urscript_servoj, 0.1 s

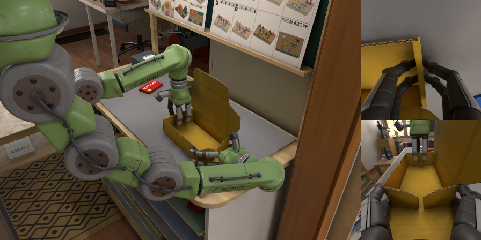R joints 20 20 18 42 117 -129 31, 548 -122 42, 5 96 -28, 100 -5 0, 126, tips 18 -73 146, 18 72 145, -18 72 147, -18 -72 147. L joints -14 8 51 45 47 -131 -39, 560 75 41, 1 0 -100, 18 98 0, 4, tips 19 8 145, 18 -12 146, -18 -7 145, -18 13 144. Torso joints 668. Base. Camera -9 -737 718, 48 68 -56, 81 -59 -2
servoj([0.3464, 0.3470, 0.3141, 0.7299, 2.0371, -2.2566, 0.5487]) # right
rq_move(0) # right
set_thumb([0.018, -0.073, 0.146]) # right
set_index([0.018, 0.072, 0.145]) # right
set_middle([-0.018, 0.072, 0.147]) # right
set_ring([-0.018, -0.072, 0.147]) # right
servoj([-0.2525, 0.1465, 0.8893, 0.7849, 0.8250, -2.2826, -0.6727]) # left
rq_move(247) # left
set_thumb([0.019, 0.008, 0.145]) # left
set_index([0.018, -0.012, 0.146]) # left
set_middle([-0.018, -0.007, 0.145]) # left
set_ring([-0.018, 0.013, 0.144]) # left
set_torso([0.668])
set_base([0.000, 0.000, 0.0000])

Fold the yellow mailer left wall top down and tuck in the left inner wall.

servoj([0.3568, 0.2450, 0.3611, 0.8153, 2.0408, -2.2255, 0.5694]) # right
rq_move(19) # right
set_index([0.018, 0.071, 0.147]) # right
set_middle([-0.018, 0.060, 0.150]) # right
set_ring([-0.018, -0.060, 0.150]) # right
servoj([-0.2533, 0.1412, 0.8813, 0.7967, 0.8243, -2.2815, -0.7237]) # left
rq_move(255) # left
set_thumb([0.018, -0.002, 0.140]) # left
set_index([0.018, 0.011, 0.136]) # left
set_middle([-0.018, 0.010, 0.136]) # left
set_ring([-0.018, -0.006, 0.137]) # left
set_base([0.000, 0.000, -0.0002])
